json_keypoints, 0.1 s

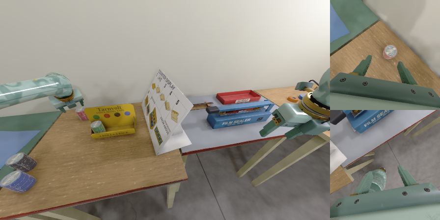R 369 -386 1072, 17 -3 -98, -17 -99 0, 70. L 655 467 997, 41 39 -83, 68 -74 -1, 72. Base. Camera 159 -5 1364, 77 -4 -64, -5 -100 0
{"right": {"points": [348.5, -382.0, 1189.8, 376.4, -341.3, 1071.5, 361.6, -430.1, 1071.7]}, "left": {"points": [606.2, 421.1, 1096.0, 686.2, 433.5, 996.1, 623.7, 501.5, 997.1]}, "base": [0.0, 0.0, 0.000]}

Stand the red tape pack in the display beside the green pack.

{"right": {"points": [348.4, -382.1, 1189.9, 376.4, -341.3, 1071.6, 361.5, -430.0, 1071.7]}, "left": {"points": [632.1, 419.1, 1079.0, 713.1, 431.4, 979.9, 650.8, 499.7, 980.5]}}
